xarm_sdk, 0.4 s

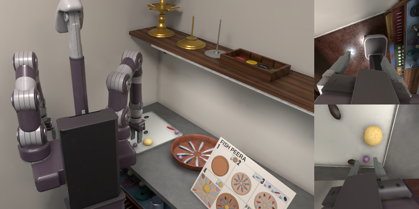R 220 -353 55, -1 0 -100, -92 -39 1, 41. L 293 129 136, -1 0 -100, -26 -97 0, 94. Base. Camera -1173 246 1118, 78 -40 -48, -45 -89 3
right.set_servo_cartesian([219.7, -353.0, 55.2, 179.6, 0.2, -67.4])
right.set_gripper_position(370)
left.set_servo_cartesian([293.0, 128.5, 136.5, 179.8, 0.3, -15.2])
left.set_gripper_position(850)
base.move(0.0, 0.0, 0.0)

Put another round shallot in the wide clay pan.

right.set_servo_cartesian([221.5, -352.6, 31.0, 180.0, 0.0, -67.3])
left.set_servo_cartesian([293.1, 128.6, 136.4, 179.9, 0.3, -15.2])
base.move(0.0, -0.1, 0.0)
